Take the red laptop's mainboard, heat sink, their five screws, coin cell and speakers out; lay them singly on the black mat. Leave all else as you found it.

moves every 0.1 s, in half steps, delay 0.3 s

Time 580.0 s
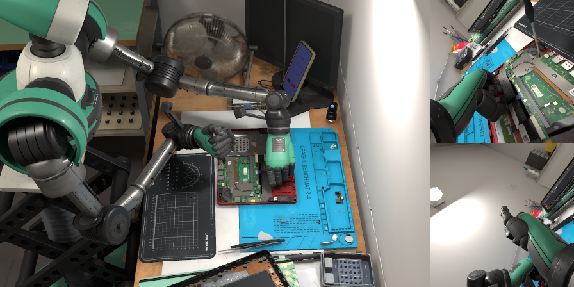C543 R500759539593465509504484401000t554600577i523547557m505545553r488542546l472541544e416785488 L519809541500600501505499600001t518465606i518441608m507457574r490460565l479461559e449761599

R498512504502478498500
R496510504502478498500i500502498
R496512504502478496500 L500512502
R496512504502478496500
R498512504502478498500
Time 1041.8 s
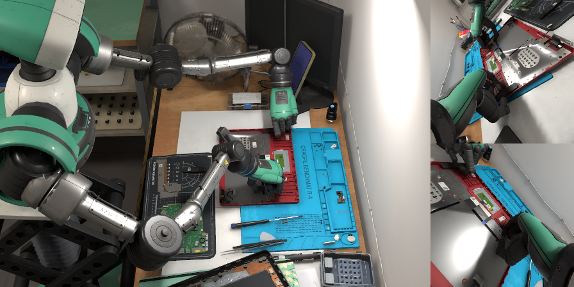C543 R516811532501600501595499530001t518535606i518559608m507544574r490540566l479539560e452754449 L527809589504600502503498600008t518469607i518438608m506455563r490457556l478458551e449753599

hold
hold
hold
Lt501494497
hold
hold
hold
hold
hold
Lt500494497
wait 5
L500498500
L500496500
hold
L502494500
L502492500
L502490498
L500492500
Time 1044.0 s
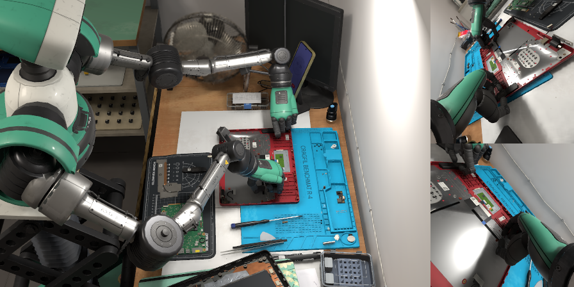C543 R516811532501600501595499530001t518535606i518559608m507544574r490540566l479539560e452754449 L527809589504600502503498600008t518469607i518438608m506455563r490457556l478458551e449753599

L500494500t500494498i501506498
L500492500
L500490500i501506497
L500490500t501492496i501507497
Ri499502503 L500490500
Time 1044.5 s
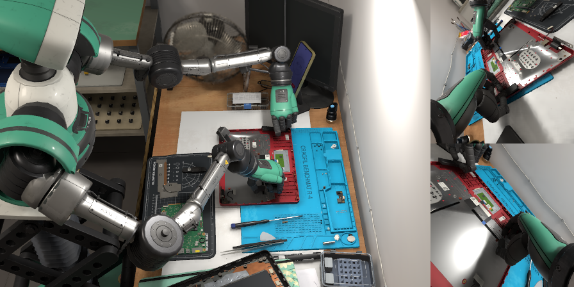C543 R516811532501600501595499530001t518535606i518559608m507544574r490540566l479539560e452754449 L527807589503600502504498600006t517468607i518440608m506455563r490457556l478458551e449753599

L500492502t500497499
L500492500t500498500i500502500
L502490500t499502503i500502503m500501512r500503510l501503509
R498510498 L502490500t500500503
Ri499503502 L502492500t499498502i500502501
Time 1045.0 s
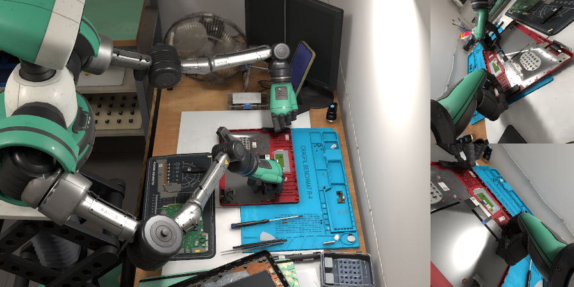C543 R516811532501600501595499530001t518535606i518559608m507544574r490540566l479539560e452754449 L527805589504600502503498600000t518460604i519446605m506455563r490457556l478458551e449753599

Lt500496501
Lt500499499i500502499
Lt501498498i501504498m500500498r500500499l500500498
Lr500500498
L502502500t500501499i500499499
L504506500t500507501i499491500m500500501r500500501l500500501
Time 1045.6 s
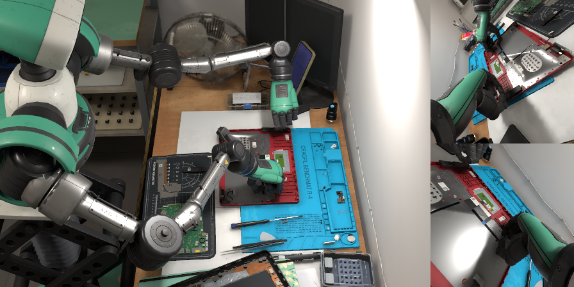C543 R516811532501600501595499530001t518535606i518559608m507544574r490540566l479539560e452754449 L527803589504600502503498600000t517460607i519448608m506456574r490460566l479461560e449753599

L506508499t500511501i498487500
L506510499t500510502i498489501
Lt500506500i499494500m500500501
Lt500502499
hold
Ri500503501 L500502502
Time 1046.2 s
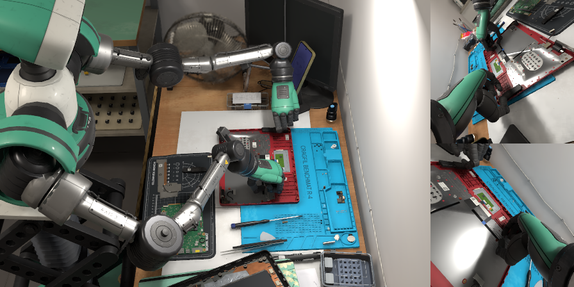C543 R516811532501600501595499530001t518535606i518559608m507544574r490540566l479539560e452754449 L528805589503600502503498600009t518471607i518436608m507456574r490460565l478461559e450751599

hold
hold
Ri499502502
hold
hold
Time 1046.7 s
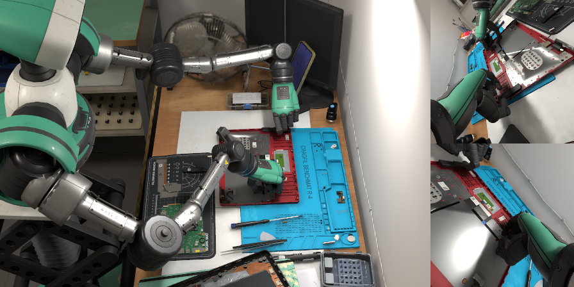C543 R516811532501600501595499530001t518535606i519559607m507544574r490540566l479539560e452754449 L528805589504600502503498600011t518472606i517434608m507456574r490460566l478461559e450751599

L500502500
L500506500
L502510500
L502510500
Ri499501502 L502508500
L500506500
L500504500
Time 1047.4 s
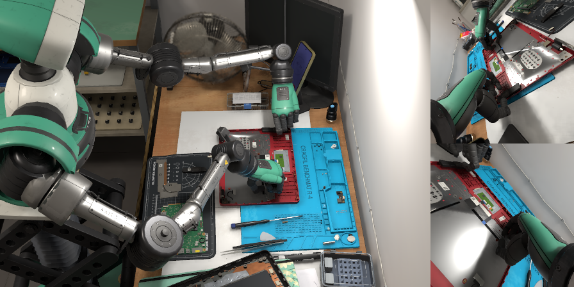C543 R516811532501600501595499530001t518535606i518559608m507544574r490540566l479539560e452754449 L528807589503600502503498600011t518472606i517434608m507456574r490460566l478461559e450751599

L500504500
Ri499502502
hold
hold
hold
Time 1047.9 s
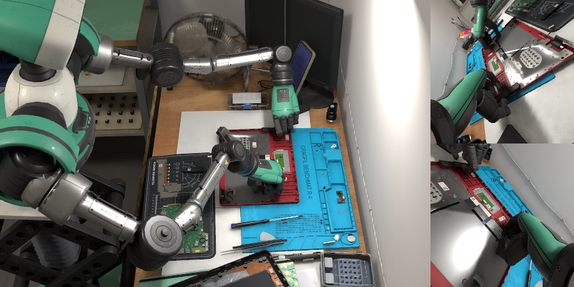C543 R516811532501600501595499530001t518535606i518559608m507544574r490540566l479539560e452754449 L528808589504600502503498600011t518472606i517434608m507456574r490460566l478461559e450751598

hold
L500502502
L500504502
L502504500
hold
L502502500
hold
L500502500
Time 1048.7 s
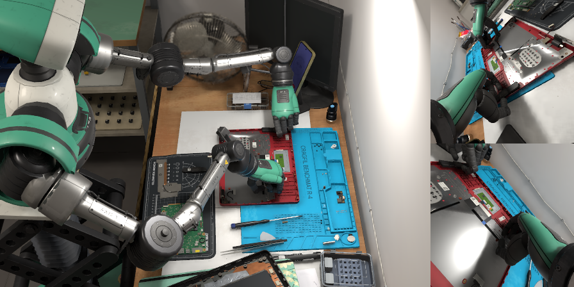C543 R516811532501600501595499530001t518535606i518559608m507544574r490540566l479539560e452754449 L528808589504600502503498600011t518472606i517434608m507456574r490460566l478461559e450751598

L500502500
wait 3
Lt500499500i500501500
Lt500496499i501504499m500500498r500499499l500500499
Lt500499500i500501500m499500500r500500501l501500500
Lm500500501
Lm500500501l500500501
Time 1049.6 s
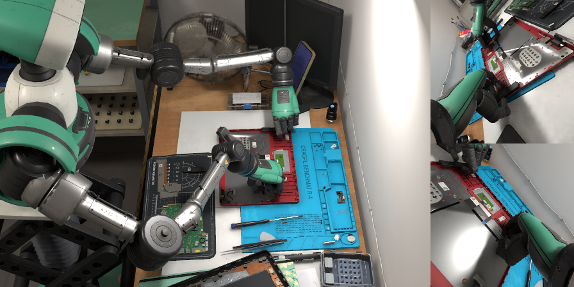C543 R516811532501600501595499530001t518535606i518559608m507544574r490540566l479539560e452754449 L528809589504600502503498600010t518471606i518435608m507456574r490460565l478461559e451751598

L500502498
hold
L500504500
hold
L502502500
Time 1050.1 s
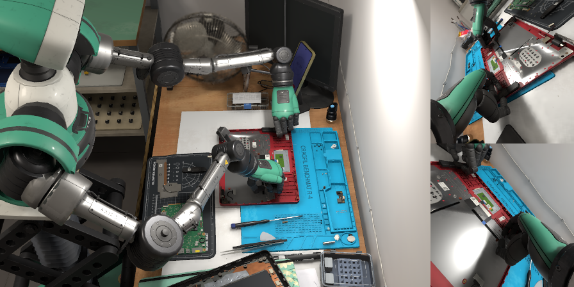C543 R516811532501600501595499530001t518535606i518559608m507544574r490540566l479539560e452754449 L528809589504600502503498600009t518470606i518436608m506457574r490460566l479461560e450751598

L502502500
hold
L500504500
hold
hold
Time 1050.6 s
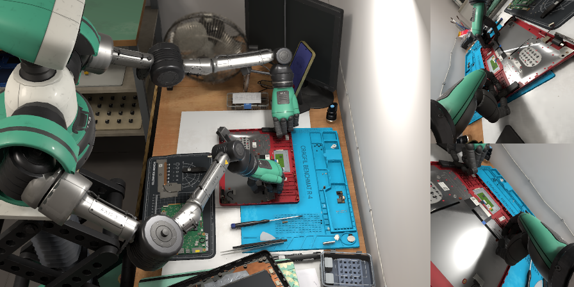C543 R516811532501600501595499530001t518535606i518559608m507544574r490540566l479539560e452754449 L528810589504600502503498600009t518471606i518436608m506457574r490460566l478461560e451751598

L500500500
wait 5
L502498500
hold
L502496500
L500498500
Lt500495500i501505500
hold
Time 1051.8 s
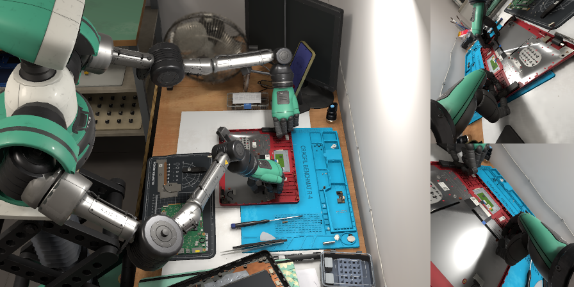C543 R516811532501600501595499530001t518535606i518559608m507544574r490540566l479539560e452754449 L528809589504600502503498600009t518471606i518436608m506457574r490460566l478461560e451751598

Lt500501500i501505500
Lt500499499i500501499r500500499
Lt500496498i500503498m500500498r500500498l500500498
Lt500493497i500504497m500500497r500500497l501500497
Li501505497m500500497r500500497
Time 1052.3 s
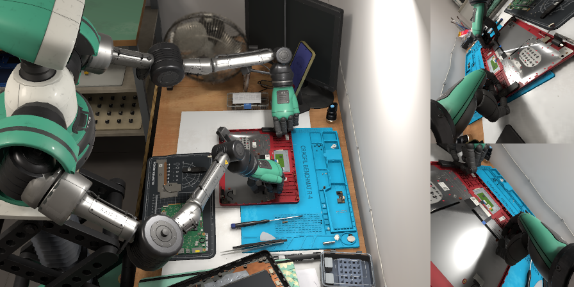C543 R516811532501600501595499530001t518535606i518559608m507544574r490540566l479539560e452754449 L528809589504600502503498600007t518470607i518439608m506457574r490460566l478461560e450751598

Lt501493497i501506497m500500497r500500497l501499497
Lm500500497r500500497
Lm500500497r500500497l500500498
Lm500500497r500500497l500500498
hold
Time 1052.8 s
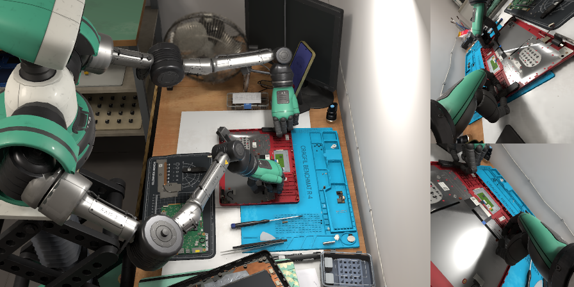C543 R516811532501600501595499530001t518535606i518559608m507544574r490540566l479539560e452754449 L528809589504600502503498600007t518469607i518438608m506456570r491460562l479460556e450751598

Ri500501502 Lm500500497r499499497l500499498
hold
Lm500500497l500499498
Ri499501502
Lm500499498r500498499l500499499
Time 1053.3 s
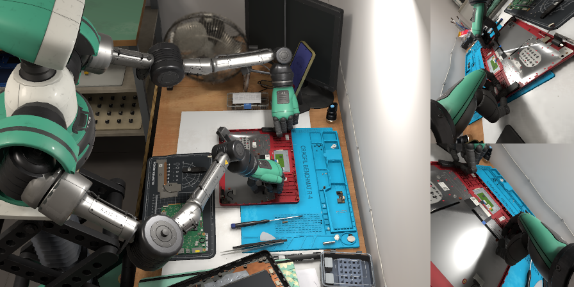C543 R516811532501600501595499530001t518535606i518559608m507544574r490540566l479539560e452754449 L528809589504600502503498600007t518469607i518438608m506456565r490459557l479459552e450751598

hold
Ri499502502
L502498500
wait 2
L500498500
L500496500
